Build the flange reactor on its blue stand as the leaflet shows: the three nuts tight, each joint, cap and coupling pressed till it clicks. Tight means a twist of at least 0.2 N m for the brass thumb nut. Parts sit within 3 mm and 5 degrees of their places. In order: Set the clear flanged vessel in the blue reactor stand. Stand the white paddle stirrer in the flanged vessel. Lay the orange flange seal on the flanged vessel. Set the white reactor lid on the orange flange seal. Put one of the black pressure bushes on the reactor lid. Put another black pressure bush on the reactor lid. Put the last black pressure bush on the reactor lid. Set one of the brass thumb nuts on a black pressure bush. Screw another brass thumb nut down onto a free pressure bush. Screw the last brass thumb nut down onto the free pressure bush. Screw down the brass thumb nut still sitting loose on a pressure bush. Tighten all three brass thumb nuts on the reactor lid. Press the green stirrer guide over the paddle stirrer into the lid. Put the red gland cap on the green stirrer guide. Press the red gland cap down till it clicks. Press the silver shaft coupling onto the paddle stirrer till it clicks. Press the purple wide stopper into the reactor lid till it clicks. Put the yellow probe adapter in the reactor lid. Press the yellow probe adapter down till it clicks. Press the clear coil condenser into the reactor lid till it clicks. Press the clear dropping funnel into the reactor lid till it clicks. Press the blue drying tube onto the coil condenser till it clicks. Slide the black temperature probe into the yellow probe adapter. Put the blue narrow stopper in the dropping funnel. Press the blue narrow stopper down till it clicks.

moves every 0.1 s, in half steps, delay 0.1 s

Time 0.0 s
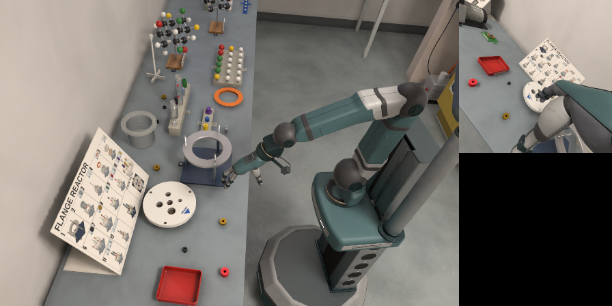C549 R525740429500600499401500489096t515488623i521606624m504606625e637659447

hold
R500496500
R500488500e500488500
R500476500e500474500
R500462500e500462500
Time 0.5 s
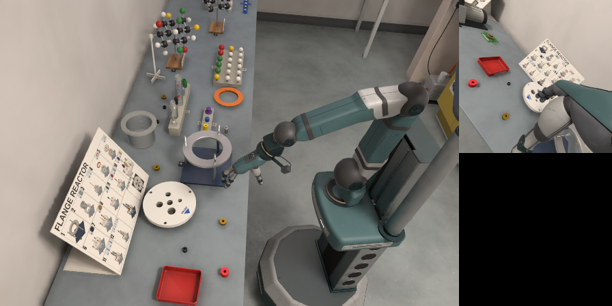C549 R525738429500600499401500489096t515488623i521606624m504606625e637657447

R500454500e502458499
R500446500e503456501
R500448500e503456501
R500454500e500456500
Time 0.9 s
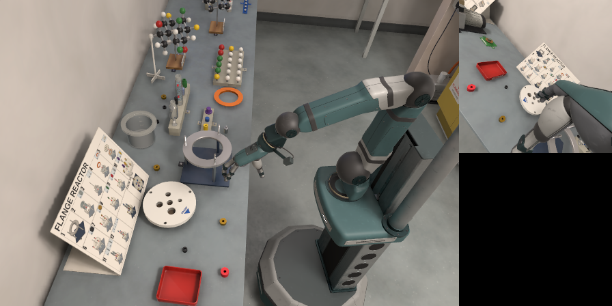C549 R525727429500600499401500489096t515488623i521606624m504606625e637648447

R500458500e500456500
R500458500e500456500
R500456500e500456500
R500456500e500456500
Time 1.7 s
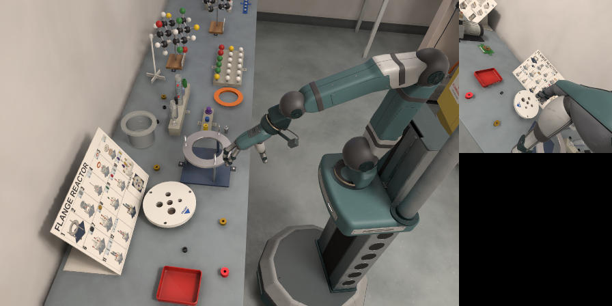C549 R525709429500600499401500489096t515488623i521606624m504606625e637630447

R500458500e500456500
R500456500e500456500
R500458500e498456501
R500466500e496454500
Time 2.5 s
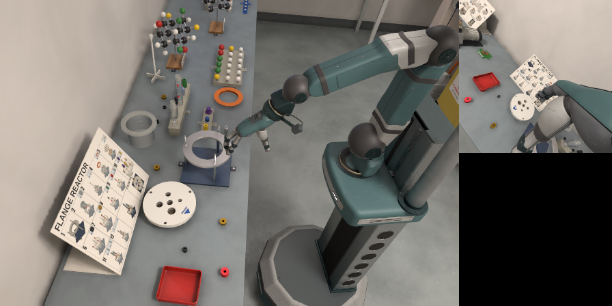C549 R525698429500600499401500489096t515488623i521606624m504606625e636616447

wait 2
E502501
E515509
E532520
E541525
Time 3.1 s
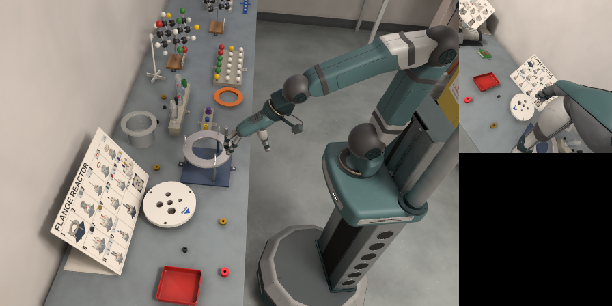C549 R525698429500600499401500489096t515488623i521606624m504606625e637616447

E532520
hold
hold
hold
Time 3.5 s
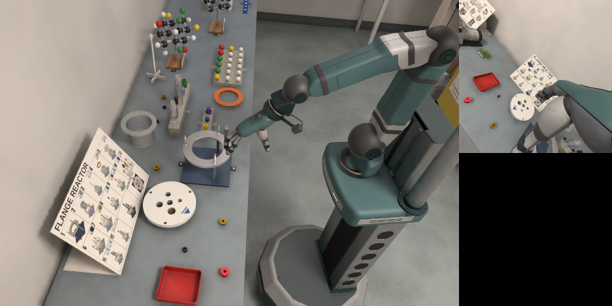C549 R525698429500600499401500489096t515488623i521606624m504606625e637616447

hold
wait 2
B501500500
B509500500
B524500500
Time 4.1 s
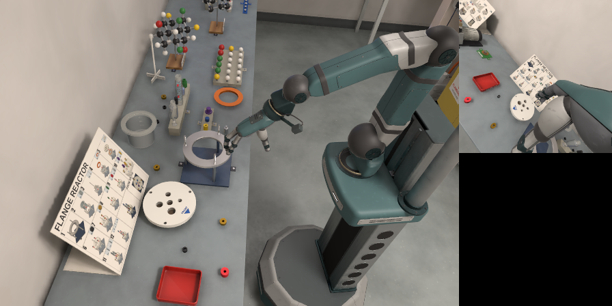C549 R525697429500600499401500489096t515488623i521606624m504606625e635616447

B540500500
B551500500
B554500500
B550500500
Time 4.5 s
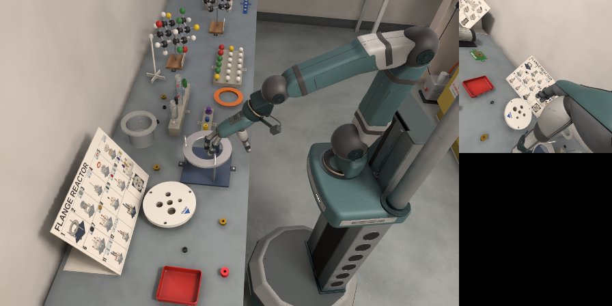C549 R505698427500600499401500489096t515488623i521606624m504606625e617616445

B539500500
B524500500
hold
R507496502
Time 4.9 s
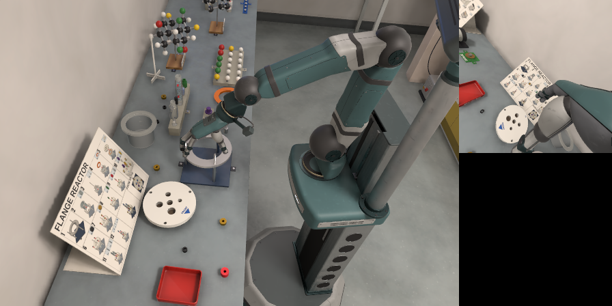C549 R493698426500600499401500489096t515488623i521606624m504606625e605616443

hold
R498500501
hold
hold
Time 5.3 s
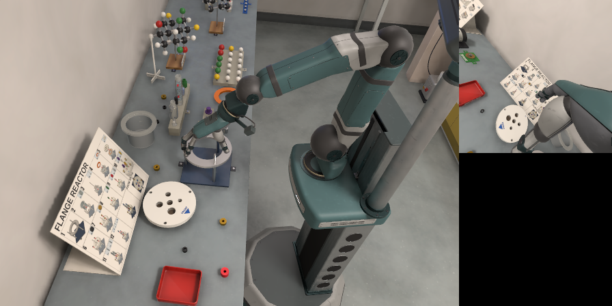C549 R494698426500600499401500489096t515488623i521606624m504606625e606616443

hold
R487510519500506500500t500510501i500490501m500489500
R470524539500512500500t500512501i500488501m500488500
R456536560500518500500t500513501i500487501m500488500
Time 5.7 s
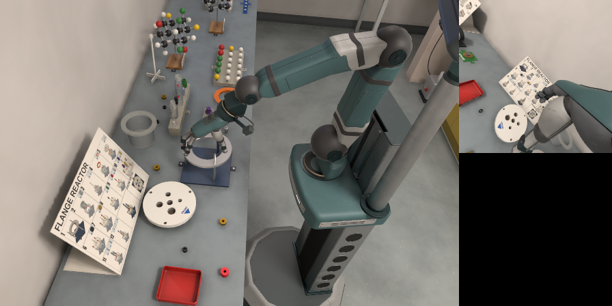C549 R492700430500600499400500493086t515496624i521597626m504598625e602616443

R446544574500520500500t500512500i500489500m500488500
R443548583500522500500t500512500i500489500m500488500
R441550586500520500500t500512500i500490500m500488500
R442550588501520502500t500512500i500489500m500488500
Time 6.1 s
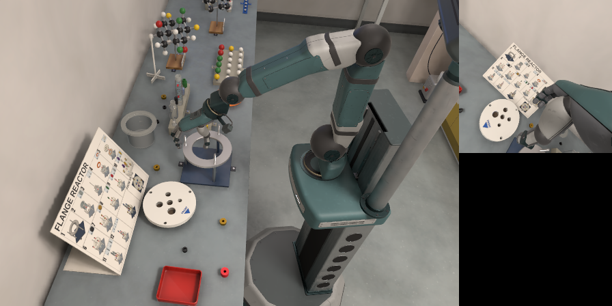C549 R480709445501600499400501508058t515510624i521583626m504584625e587615442

R440550588501518502500t500510500i500488500m500488500
R442550588503518501500t500509500i500488500m500488500
R442550588502516499500t500509500i500488500m500488500
R442550588501516502500t500510500i500494500m500495500
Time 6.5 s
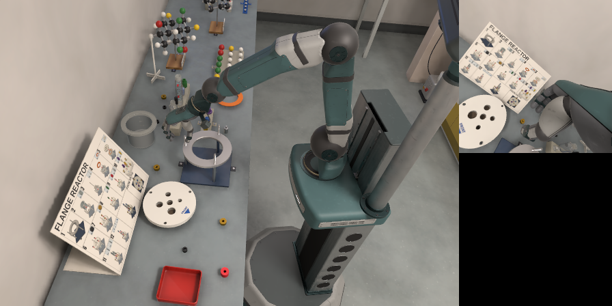C549 R468719462501600499402501520032t515522625i521569626m504569626e568618446

R442548588501516502500t500499500m500499500
R442548588501514502500t501513497i500489497m500494498
R442550588503512501500t500503500i500498500m500497500
R442550588503512501500t501517495i499489497m500495498
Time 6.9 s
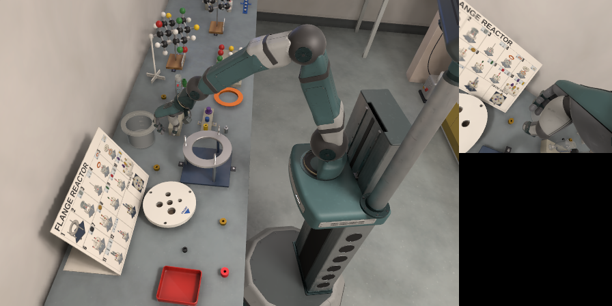C549 R456730479500600499405501530015t516531623i521560624m504563625e552624453

R441550586501512502500t499498501i500504501m500501501
R441548586501510502500
R441548586502510499500
R441550586500510500500
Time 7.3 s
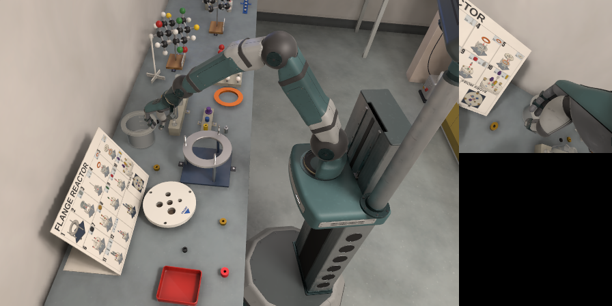C549 R443740496501600499407501538018t515531624i521563625m504564625e538636462

R441550586501510502500i500501500
R441550586503508501500
R441548586503508501500
R441548584501508502500
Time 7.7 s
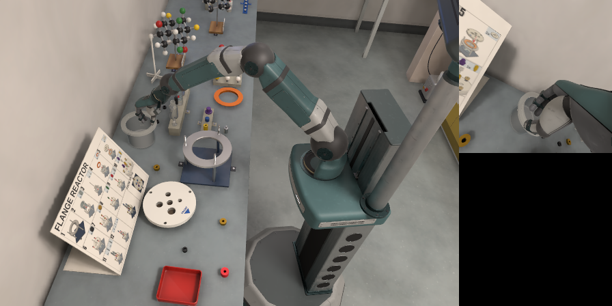C549 R431750513501600499410501543019t515530624i521564625m504564625e526651472

R443546579501506502500
R456538565503504501500
R468526546501504502500
R483512526
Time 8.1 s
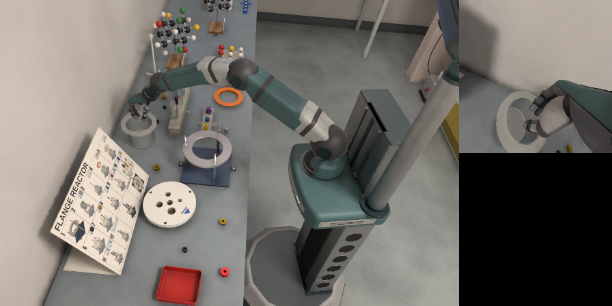C549 R421758526501600499412501547019t514530624i521564625m504564625e519669479

hold
hold
hold
R498522501
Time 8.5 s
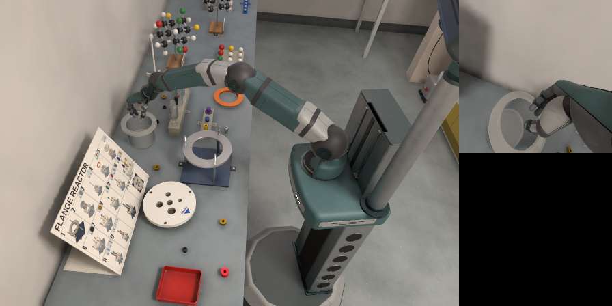C549 R421759527500600500412500547019t514530624i521564625m504564625e519670479

R496548501503498501500
R498566501
R500568500
R500570500
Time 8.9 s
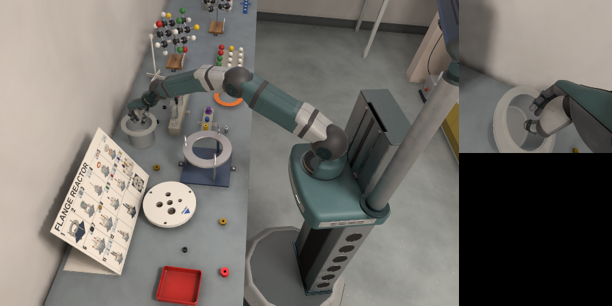C549 R420770528500600501412499547019t514530624i521564625m504564625e517677480

R500570500
R500564500
R500550500
R500528500
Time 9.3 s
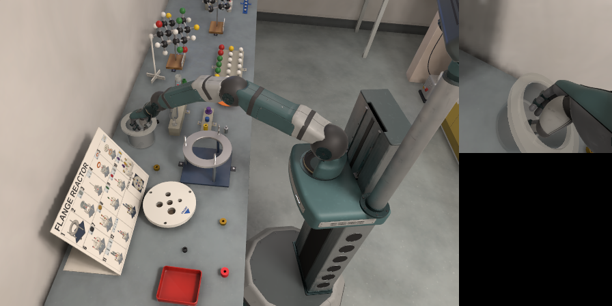C549 R420783528500600501412500547019t514530624i521564625m504564625e515687481

R500510500
hold
hold
Rt501494500i500506500m500506500
Rt501482500i500517500m500518500
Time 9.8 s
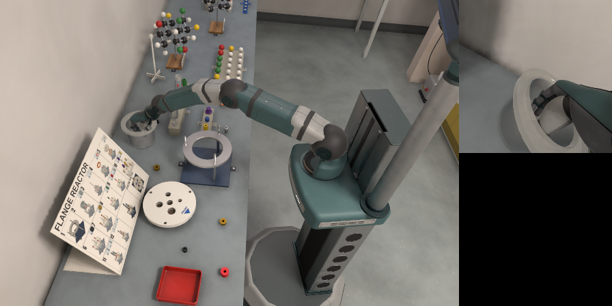C549 R420785528500600501412499547020t515529624i521564625m504564626e515688481

Rt500471500i500528500m500528500
Rt500467499i500531500m500533500
Rt500466496m500528500
Rt502468493i500512499m499532497
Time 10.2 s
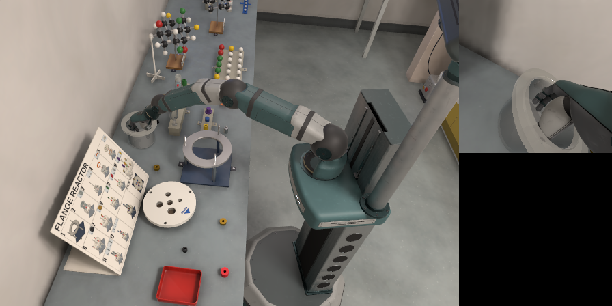C549 R420784528500600500412500547067t513508626i521597626m505582628e515688481

Rt503468491m499532493
Rt505466490m499534491
Rt506462488i500502499m499535489
Rt507459486m499537487
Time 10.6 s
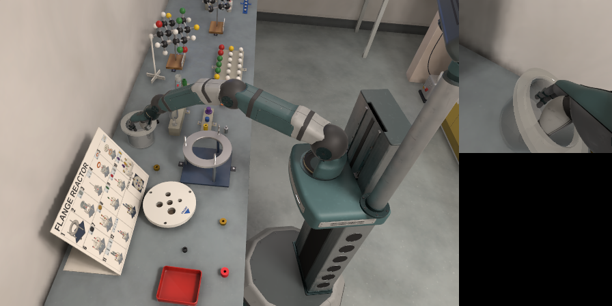C549 R420785528500600500412500547071t512511627i521603625m505590629e515688481

Rt507456485m498537486
Rt507454483i500503499m498536485
R500494500t506452481
R502476499t508449479
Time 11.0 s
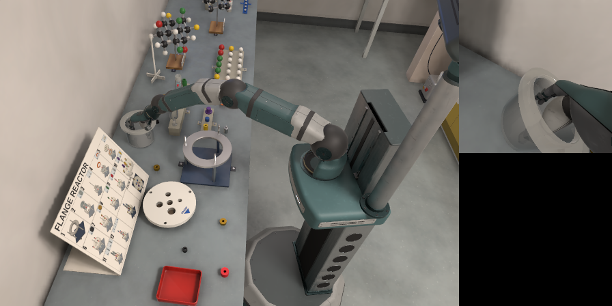C549 R420784528499600501411499546076t513509627i521601626m506598627e515687481

R508452498t507448476m496530486
R524428490t507449477m495531487
R544416480
R562414470t507452478m494534487
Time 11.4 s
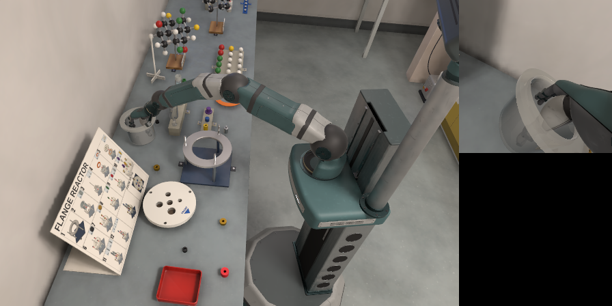C549 R423775526499600501412499547078t515504627i521601626m507594627e518673480

R571416465i501505498
R574416462t506454479i501506498m493536486
R574416462i501508497m492536486
R574416464499502498500t506456480i501509497m492537486
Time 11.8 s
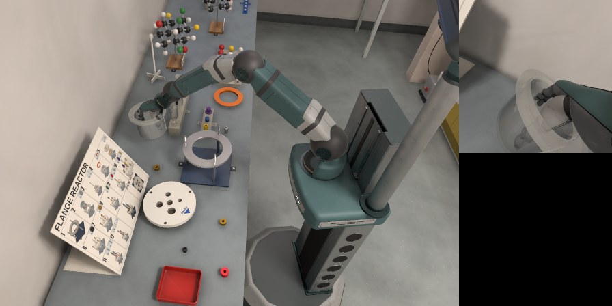C549 R437758519499600501412499547078t517502627i521599626m507592627e529650474

R574418464t506457481i501511497m491538486
R574418464i501512496m490538486
R574420462t505459481i501513495
R569432465t505460482i501515495m489539485
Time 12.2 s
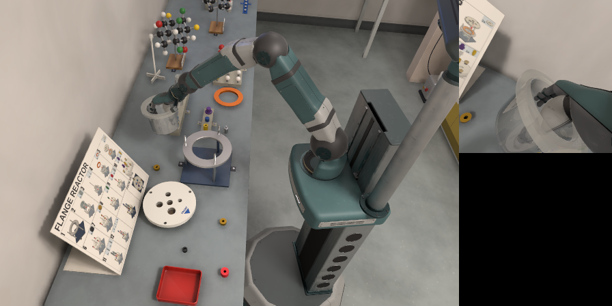C549 R453742512499600501412499547079t518500626i521598626m506590628e543633467

R564448469t504460482i501516494
R569470465t504460483i502517494m489539485
R581482459t504461483i502518493
R596490452499502498500i503519493
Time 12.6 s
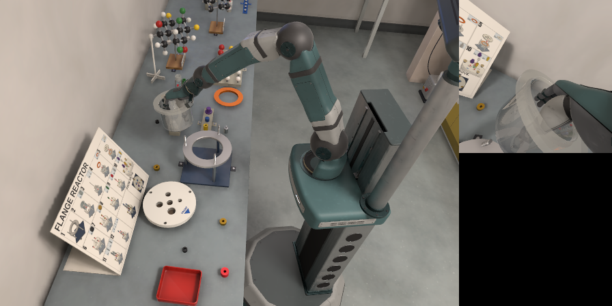C549 R467734504499600501412499547078t518501627i520598626m504591628e556624460

R598494452t502460483i503520492
R588502455i504520492
R576508461t503460483i505521491
R560516470499502498500i506522491
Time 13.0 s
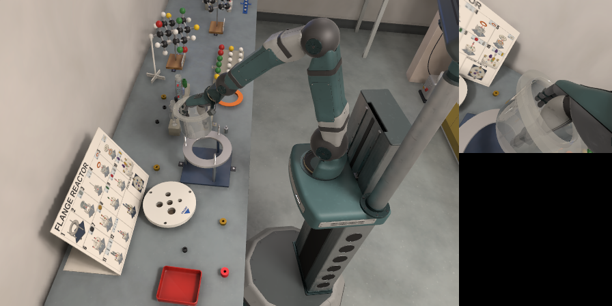C549 R486734495499600501412499548078t518502627i519599626m503591628e568618453

R544520480t503461484i506523490m492539485
R524514490i506523490m492538485
R510504497500500500500i507524489
R502498499t503461484m492538485
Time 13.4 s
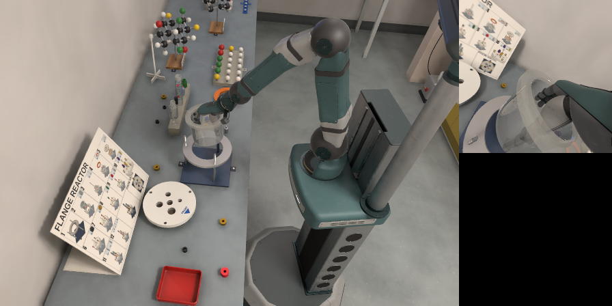C549 R494738491500600501413500549078t517503627i520600626m504592628e570618452

Ri507525488m492538485
Ri507526488
Rt502461485m492537486
Ri507525487
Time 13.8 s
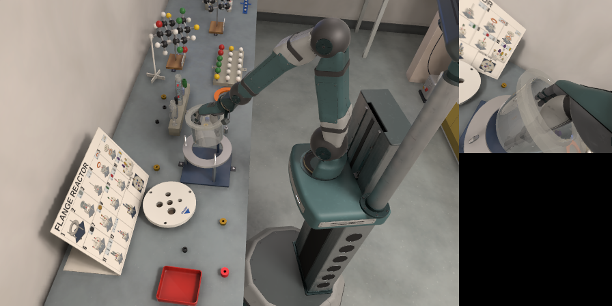C549 R494738491500600501413500549078t517504627i521601626m504593628e570618452

Rt502461485i507526487
hold
R500496500t503459485i506524487
Ri505523487
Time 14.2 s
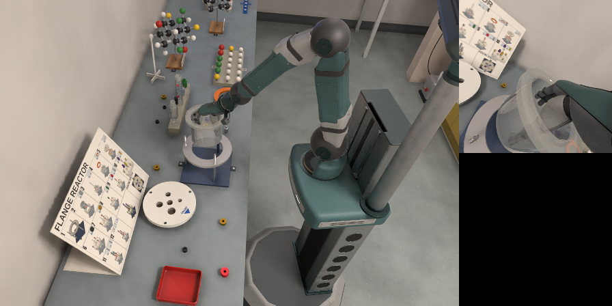C549 R494738491500600500413500549078t516507628i522604625m504596628e570618452

Rt504458485i505522488m492534486
Ri503521488
Rt505457485
R504498501504496501500i502521489
R508500499511488503500i501520489
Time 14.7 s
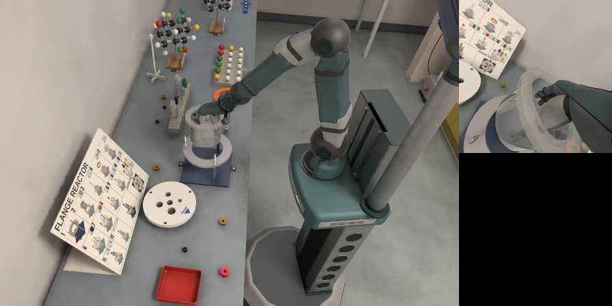C549 R494738491500600501413500549077t516508628i524605625m504596628e570618452

R510504499515486501500t505456484
R510508499513488502500i500519490
R506524500509492501500t505454484i500518490m495533486
R503542501
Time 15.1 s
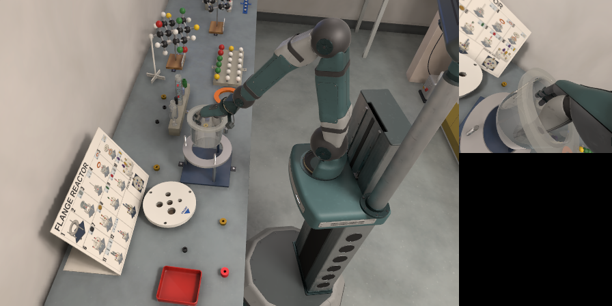C549 R496740492498599510409494540077t517510628i523606624m502597628e569618453

R500552500i500517490m496532486
R500552500t504453483i499517491
R501546497m497533486
R501538497t505452482i498516491
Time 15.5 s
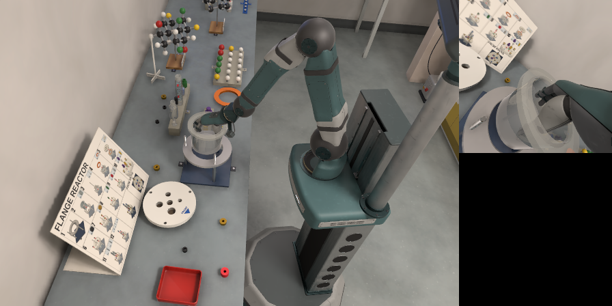C549 R496751492498599511408494540076t516510628i523606624m503596627e559622459

R500538500i498515491
R500548500i498515492m497532486
R498568501t507450481i499515492
R498570501i500514492
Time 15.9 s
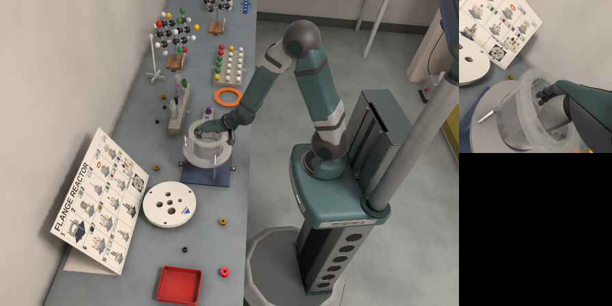C549 R496761492498599510408494540077t515510628i521606624m504596627e549628464

R500564500t508451481i500514493
R502556499i500513493
R500540500
R501524497t508450480i500512493
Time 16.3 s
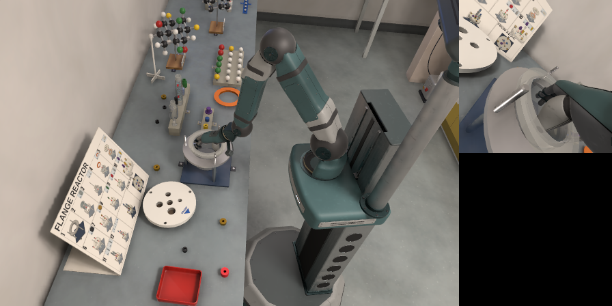C549 R496775492498599511408494540077t516510628i521606624m504596627e539638470

R501510497i500512494m497533487
hold
Rt509451480i501512494
Rt509451480m495533486
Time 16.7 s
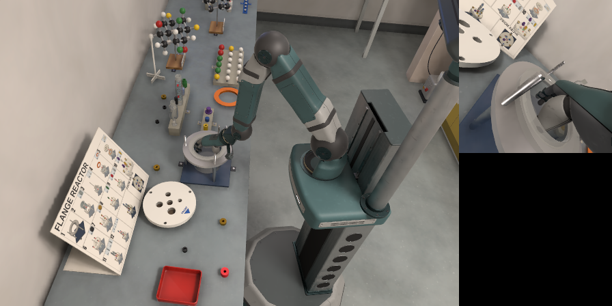C549 R496777492499599510408495540078t516508628i521605624m506596627e538639471

Rt507460487i501508497m496523491
Rt501488496i500491501m498499497
R497500499t499493497i500489501m498495498
R501500497t498495497i500486501m498491498
Rt498493497i500488500m498487499
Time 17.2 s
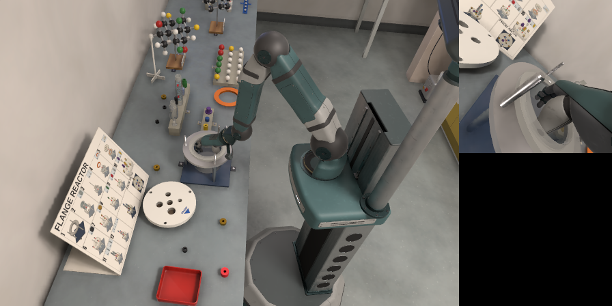C549 R495776492497599512408492539060t517515627i521596625m506583626e538639471

R504500494t498495498i500489500m499488499
R506496492t498499498i500489500m499495500
R507482489t498507499i500488500m500497500
R506462487t499504499i500488500
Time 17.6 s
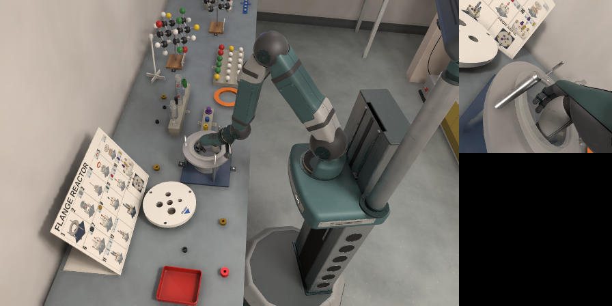C549 R495776493498599511409494540043t516518625i521582626m504571625e539638471

R507440489t500503500i500490500
R502424493t500502500
R500420500t501512497i500492498m500495498
R502420506500502500500t500501500i501499500m499500500
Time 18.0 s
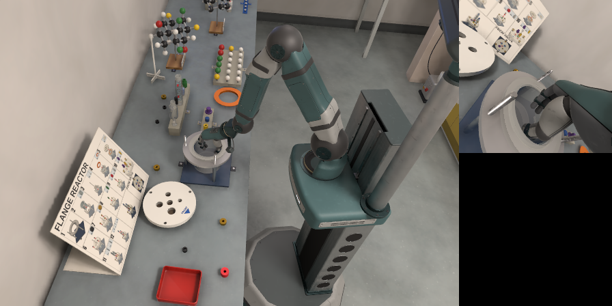C549 R496765492498599511408494540033t515522624i521571626m504570625e547630466

R510430524498510501500t500499500m500501500
R515444548496518501500i500502501
R524462574496526501500
R534474594497532503500
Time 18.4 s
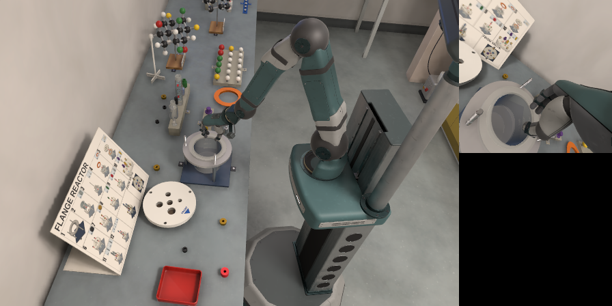C549 R498750498498600509412494548030t515525624i521569626m504569625e562622460

R542480604495534504500
R544482606495536504500
R547484607497534505500
R551484607497534505500
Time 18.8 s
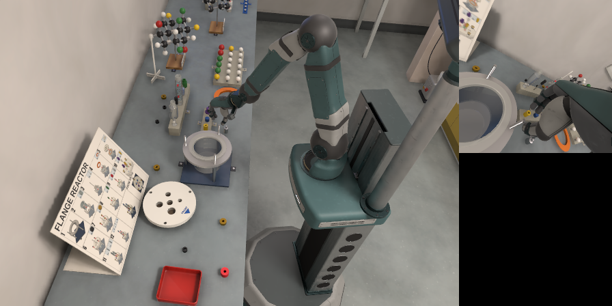C549 R506746518497600506427494568030t515524624i521569626m504570625e566622465

R555484606497534505500
R554484604497532505500
R556484604497530505500
R558484603497530505500
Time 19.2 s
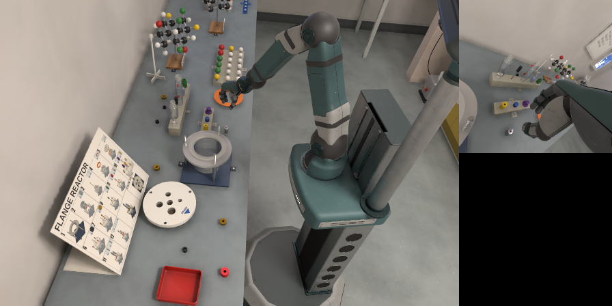C549 R514743537495600504442493582030t515524624i521569626m504570625e568622470

R560486603497530505500
R562486602497530505500
R563484599500528506500
R565484597500528506500
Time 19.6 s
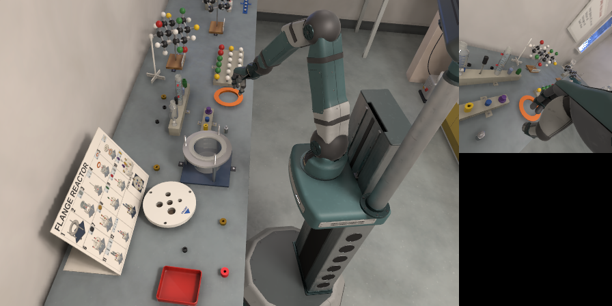C549 R526739560491600503464494593030t515524624i521569626m504570625e572625479

R564484595500526506500
R566486594499526504500
R566486594499524504500
R568484594500524506500
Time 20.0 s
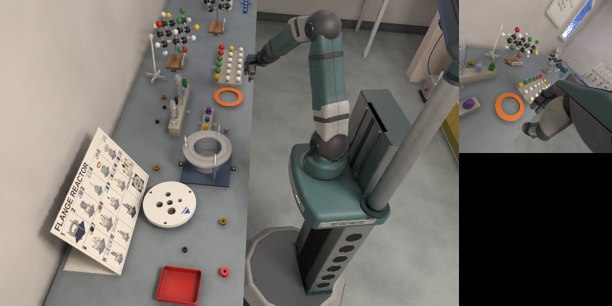C549 R539736579488599504482494598030t515524624i521569626m504570625e575629487

R569484591500524506500
R569484591500524506500
R569486591500524506500
R569486589500522506500
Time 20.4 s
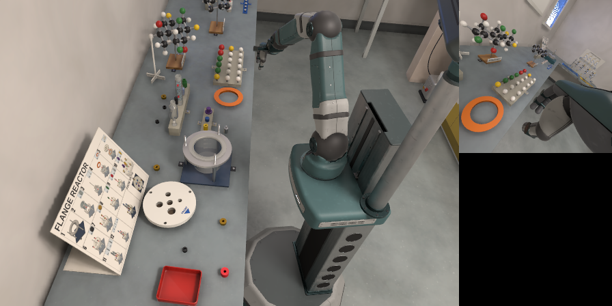C549 R552733598484599505500494600030t515524624i521569626m504570625e579635496

R570486587500522506500
R570484587502520506500
R572484588502520506500
R572486586502520508500
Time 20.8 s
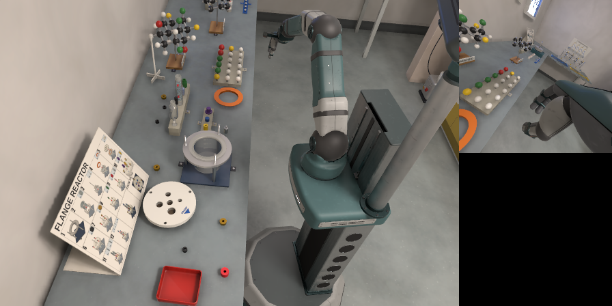C549 R565729617480598508515495599030t515524624i521569626m504570625e584644506

R572486586502520508500
R571486584502520506500
R561488571502516506500
R545490555501512504500
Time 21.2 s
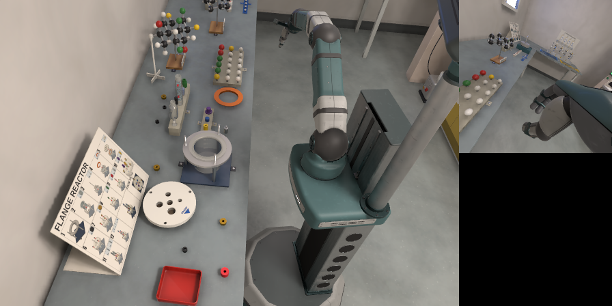C549 R579727635477597511529497596030t515524624i521569626m504570625e589658516

R527492531
R513496513503502501500
hold
hold
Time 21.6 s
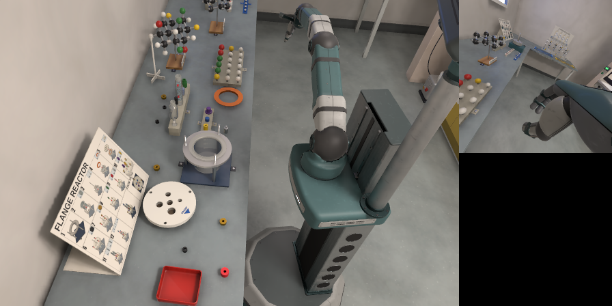C549 R584726641476596512533497594030t515524624i521569626m504570625e590663518

R500500500500500500500
Rt500498501i500503501m500498500
Rt500489502i499514502m500487491
Rt500476502i497526501m501476474
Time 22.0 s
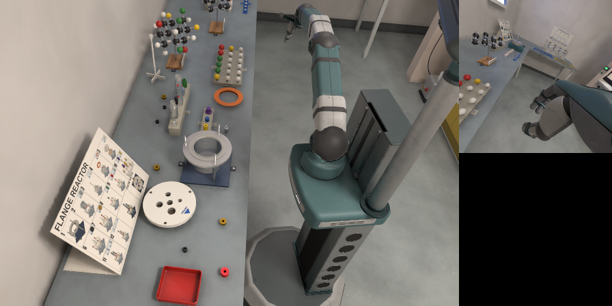C549 R584726641476596512533496594032t515523625i521571626m504568625e590663518

Rt500469499i495530498m501478460
Rt500474497i495523496m502488462
Rm501499478
Rm501500490
